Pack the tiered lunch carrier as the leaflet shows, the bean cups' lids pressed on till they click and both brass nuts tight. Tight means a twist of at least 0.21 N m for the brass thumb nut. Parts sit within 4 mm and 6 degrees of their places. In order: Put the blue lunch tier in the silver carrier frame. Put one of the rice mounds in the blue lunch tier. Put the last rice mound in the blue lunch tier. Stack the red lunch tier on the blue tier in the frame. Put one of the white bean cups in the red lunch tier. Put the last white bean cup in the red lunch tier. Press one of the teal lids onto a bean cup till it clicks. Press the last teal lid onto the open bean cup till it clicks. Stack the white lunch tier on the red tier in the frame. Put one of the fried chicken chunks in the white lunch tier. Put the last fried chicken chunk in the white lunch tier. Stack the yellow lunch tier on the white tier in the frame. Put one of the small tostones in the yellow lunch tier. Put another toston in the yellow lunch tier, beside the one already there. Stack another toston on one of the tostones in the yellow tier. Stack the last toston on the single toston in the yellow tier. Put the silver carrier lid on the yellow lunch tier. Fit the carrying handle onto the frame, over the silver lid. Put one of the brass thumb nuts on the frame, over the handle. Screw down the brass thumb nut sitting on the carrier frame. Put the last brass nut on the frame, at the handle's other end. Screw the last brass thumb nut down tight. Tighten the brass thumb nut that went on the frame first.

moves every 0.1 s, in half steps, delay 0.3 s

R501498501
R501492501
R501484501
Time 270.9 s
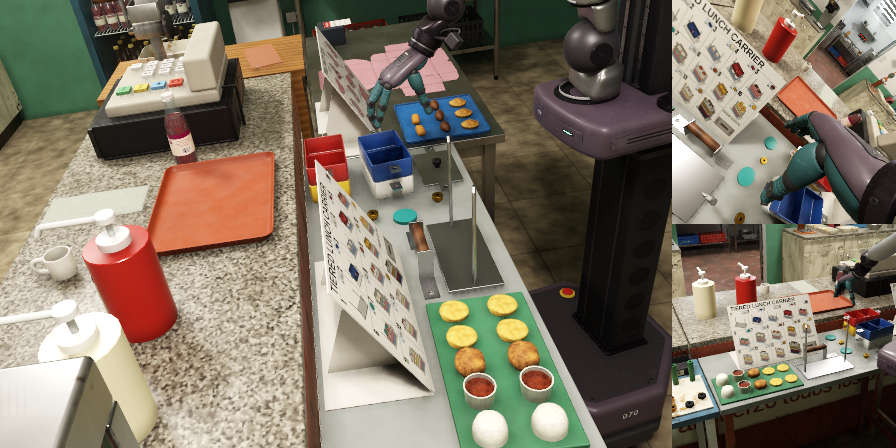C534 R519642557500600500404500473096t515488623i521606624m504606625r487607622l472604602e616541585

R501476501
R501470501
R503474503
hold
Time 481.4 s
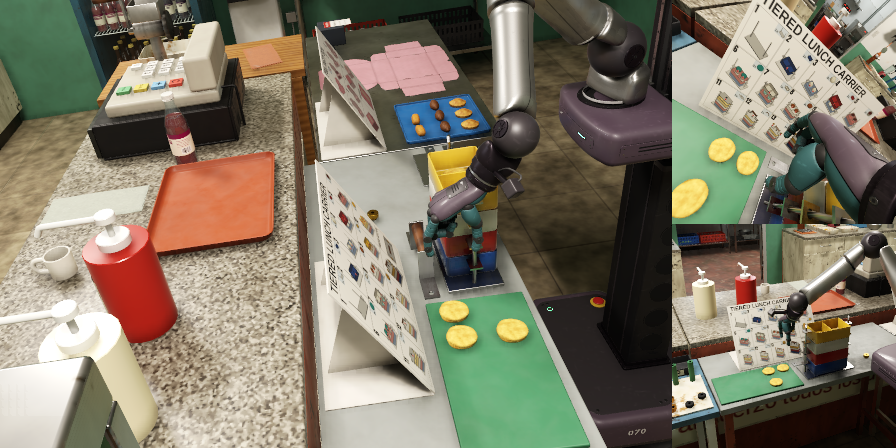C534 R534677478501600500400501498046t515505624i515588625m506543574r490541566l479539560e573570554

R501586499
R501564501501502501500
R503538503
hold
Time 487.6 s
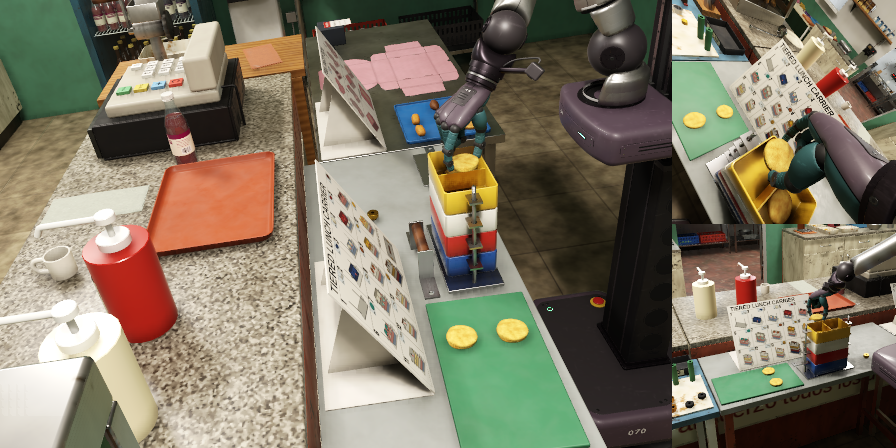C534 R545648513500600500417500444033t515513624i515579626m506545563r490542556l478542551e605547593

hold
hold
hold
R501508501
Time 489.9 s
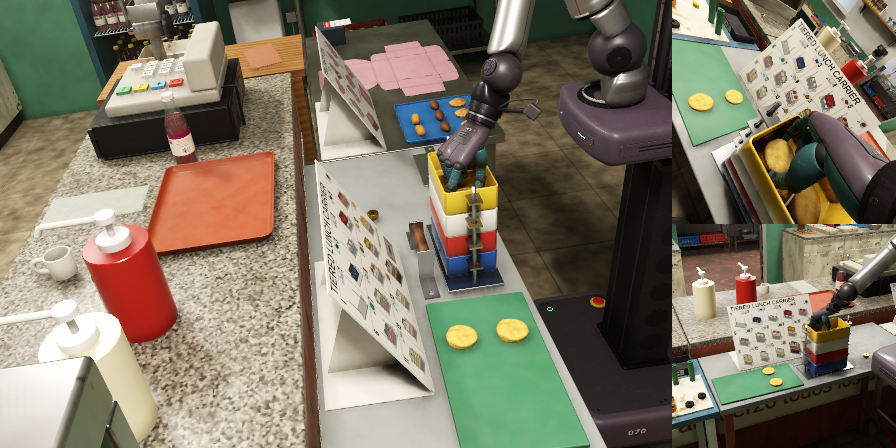C534 R546668514500600499419500441035t515512625i515580626m506545563r490543556l478542551e594551587

R503416500t500501500m500499507r500499504
R506398486500504500500t500501500m500498507r500497504l501498506
R512392468500510500500m500500506r500499506
R519416437501518499500m500500504l500500503
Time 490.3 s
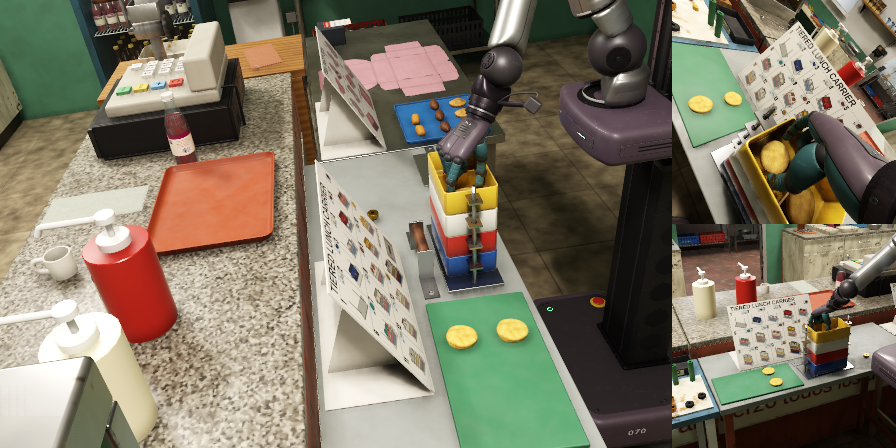C534 R546663514500600499419500441039t515509625i515583626m506544564r490542557l478541552e598549587

R525448411501524499500t500496500i500504500m500501503l500500502
R530482390500530500500t500495500i500505500r500500502
R530506381500534500500
R530526378500536503500r500500501l501500501
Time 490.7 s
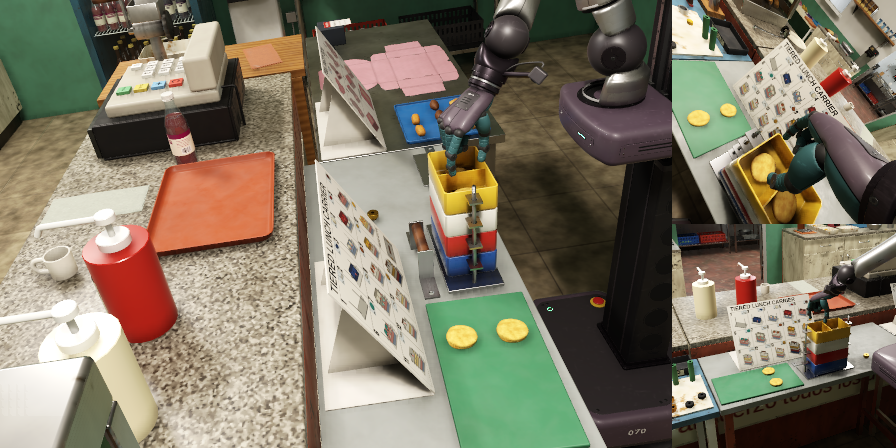C534 R547647510500600500416500445038t515510625i515583626m506543572r490540564l478540558e607546590

R530542378500536503500
R529560385500534503500
R528576394501532501500
R526592406500528500500
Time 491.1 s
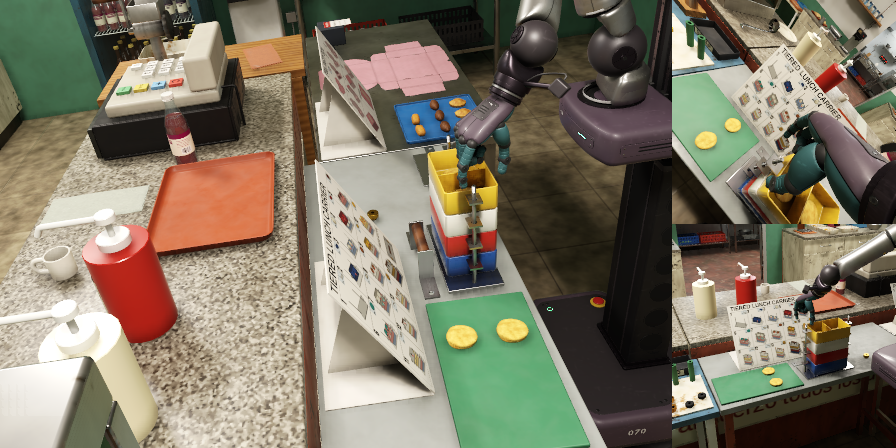C534 R551647492501600500408501461045t515506625i515588626m506544574r490540566l478539559e600548577

R524604419499524501500
R519616434500520503500
R515622448500516503500
R512628460501512501500
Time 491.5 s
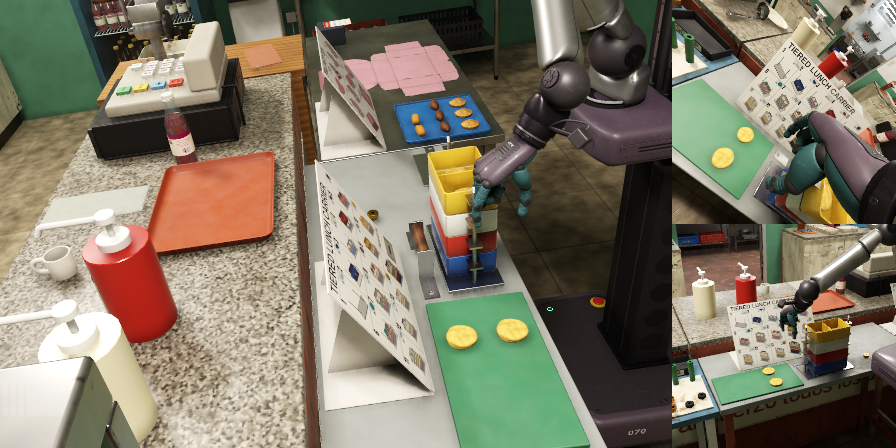C534 R555658474501600500402501478046t515505625i515588626m506544574r490540566l479539559e587557557

R510632469499508501500
R507626481499506501500
R506616489
R506596495
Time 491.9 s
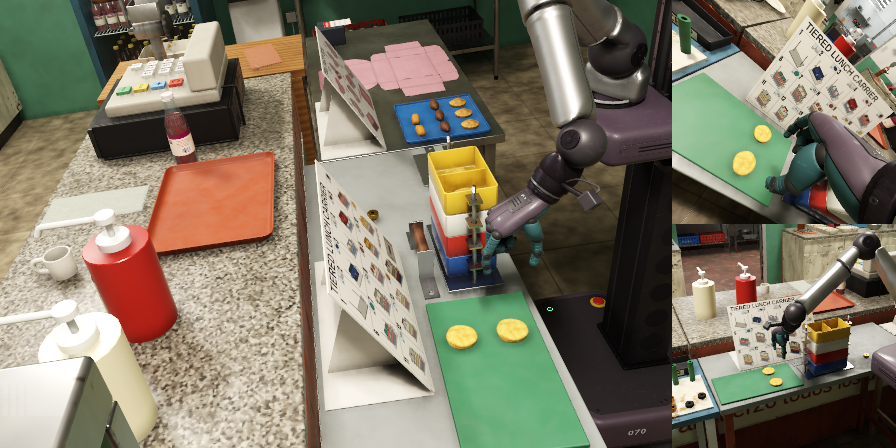C534 R557677464500600501401500488046t515505625i515588626m506544574r490540566l479539559e581571539

R504576499500502500500
R503550500
hold
hold
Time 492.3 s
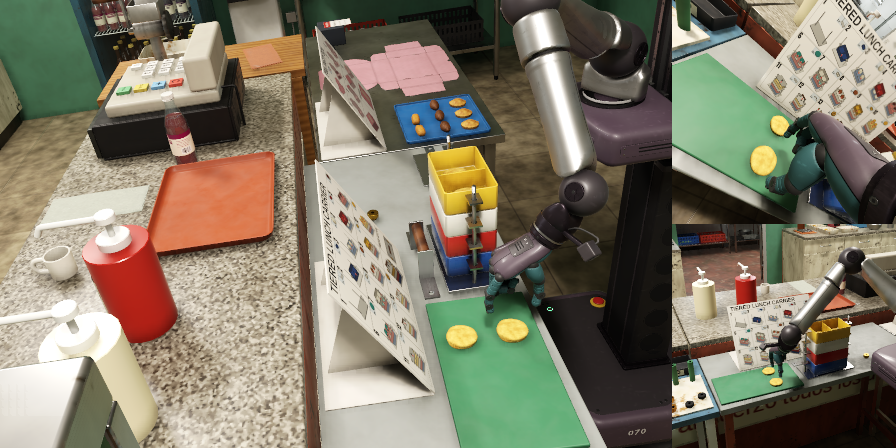C534 R558697461500600501400500491046t515505625i515588626m506544574r490540566l479539559e577583529

hold
hold
R501500501
R504504502499500501500
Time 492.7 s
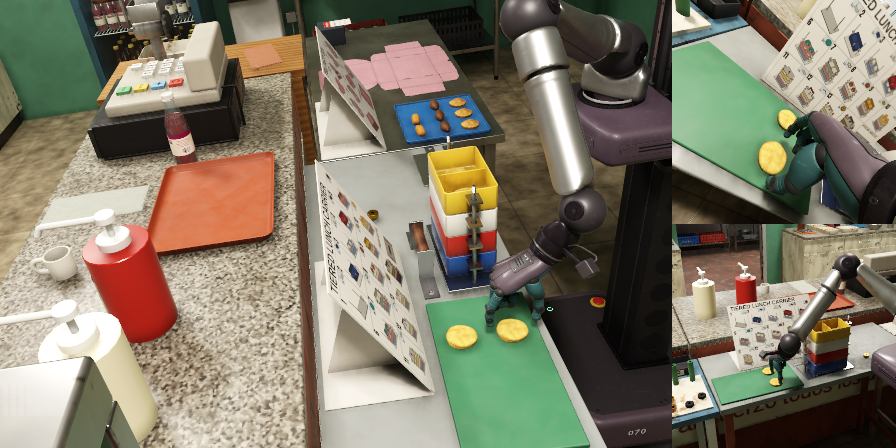C534 R558703461500600501400500491046t515505625i515588626m506544574r490540566l479539559e576587526

R504508502497500500500
R504512502
R501514501
R501514501
R501514501
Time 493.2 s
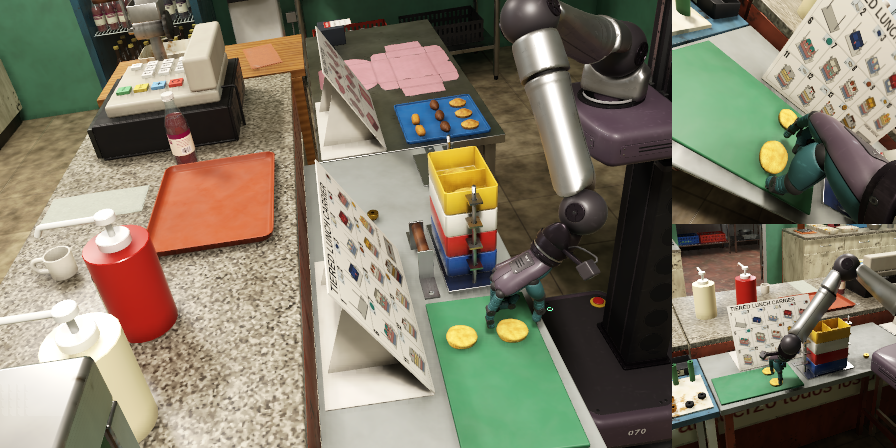C534 R559704461500600500400500492046t515505625i515588626m506544574r490540566l479539559e576588526

R503514500
R501514501
R501512501
R503512503
